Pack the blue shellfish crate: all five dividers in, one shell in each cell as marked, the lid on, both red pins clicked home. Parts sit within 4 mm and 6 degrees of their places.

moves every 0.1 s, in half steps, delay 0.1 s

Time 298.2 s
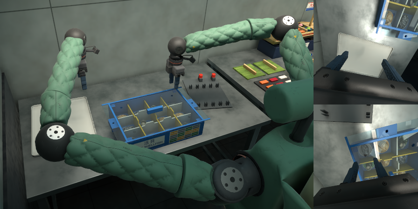C538 R527696541500600500541500409045e651617548 L416679515500600500538500408099e428651391

R567514597e551532524
R567516597e549530520
R569516597e547534520
R567518597e543538520
R569518599e541538518
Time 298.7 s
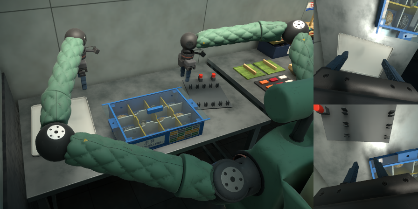C538 R546701569500600500541500409045e671626554 L416679515500600500538500408099e428651391

R569520599e537538516
R567522595e533536514
R567522595
R564522593
R567524595
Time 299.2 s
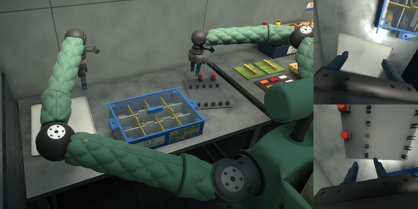C538 R563707594500600500541500409045e683633557 L416679515500600500538500408099e428651391

R564528591
R551526572e505532512
R539526552e496526510
R519514527
L502496498
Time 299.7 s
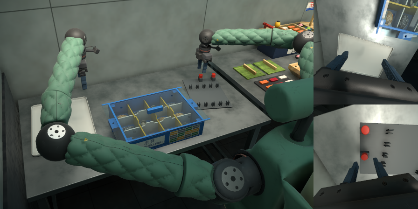C538 R574714611500600500541500409045e689639558 L416679515500600500538500408099e428651391

hold
hold
R502522500
R500544500
R502552500
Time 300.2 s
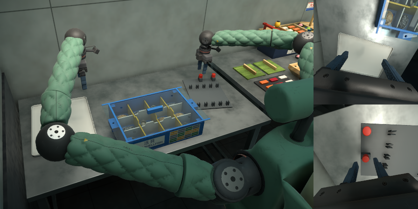C538 R574719611500600500541500409045e688642559 L416679515500600500538500408099e428651391

R502538498500500500460
R502522498500500500460
R502506498500500502460
R502498498500500502472
R502498498500500500500
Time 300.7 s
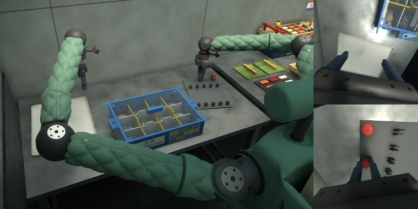C538 R574724611500600500541500409022e688644560 L416679515500600500538500408099e428651391

hold
hold
hold
hold
R502472500
R502444498e486484497
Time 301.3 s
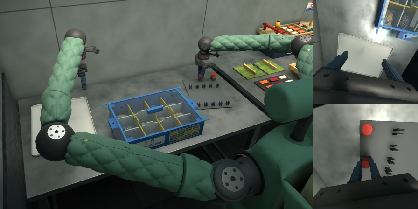C538 R574724611500600500541500409022e688644560 L416679515500600500538500408099e428651391

R500416490e488468491
R497408474e489464488
R489424442e490468490
R480452413e490474490
R475472395e488478493
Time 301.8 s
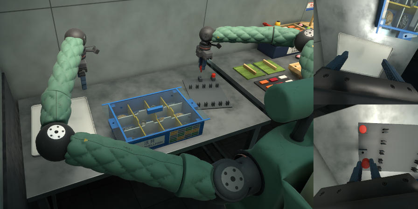C538 R572707606500600500541500409022e689635557 L416679515500600500538500408099e428651391

R473478389e482482495
R473480391e480480495
R473484389e476482495
R475486389e474482495
R475488387e470482495
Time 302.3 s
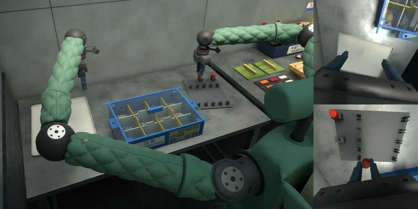C538 R565702578500600500541500409022e688628554 L416679515500600500538500408099e428651391

R473490387e464482496
R473490389e460480494
R473492389
R473494391
R475498391
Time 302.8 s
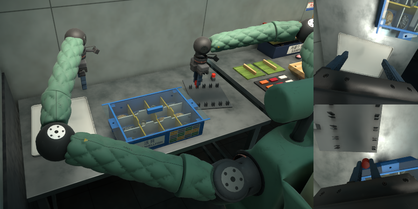C538 R556700547500600500541500409022e680619550 L416679515500600500538500408099e428651391

R475502395e446482493
R480508413
R487512439
R494510468
hold
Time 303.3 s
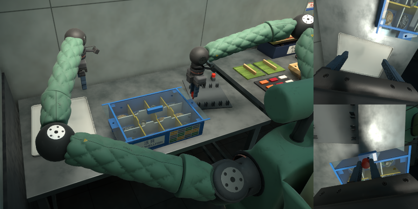C538 R550702526500600500541500409022e671616548 L416679515500600500538500408099e428651392

hold
hold
R504498498
R504502498
R504508500
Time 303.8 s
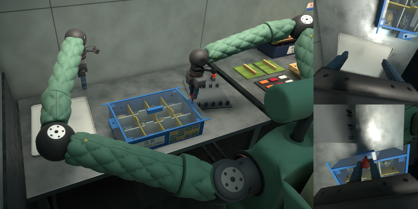C538 R550702525500600500541500409022e671616549 L416679515500600500538500408099e428651392

R504514500
R502514500
R502510500
R502504500
hold
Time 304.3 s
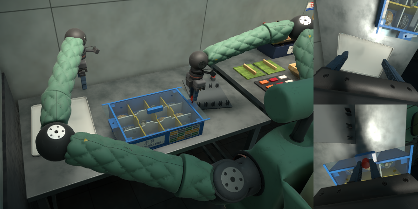C538 R550706525500600500541500409022e670617549 L416679515500600500538500408099e428651392

hold
R504508498
R504518498
R502524498
R504524498
